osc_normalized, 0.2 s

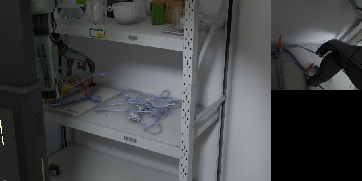R 635 176 171, 19 -2 -98, 58 -80 13, 96, tips 20 -3 149, 30 113 150, 8 112 150, -13 51 68. Base. Camera -1274 -1101 901, 84 41 -35, 44 -90 -1

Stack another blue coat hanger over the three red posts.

[0.184, 0.087, -0.022, 0.077, -0.009, -0.260, -0.42, 0.000, 0.000, 0.000, 0.000, 0.000, 0.000, 0.000, 0.000, 0.000, 0.000, 0.000, 0.000, 0.000, 0.000, 0.000]
